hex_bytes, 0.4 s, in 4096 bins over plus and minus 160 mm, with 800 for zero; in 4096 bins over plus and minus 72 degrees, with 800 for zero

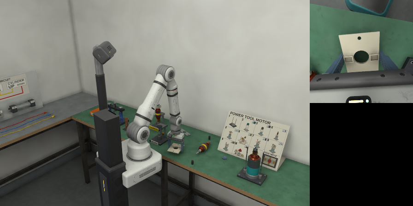R 122 1068 1718, 1 100 0, -90 0 43, 85. Base. Camera 1899, -1 38 92, 100 3 0

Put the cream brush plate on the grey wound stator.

8664E863F804805998509800800800
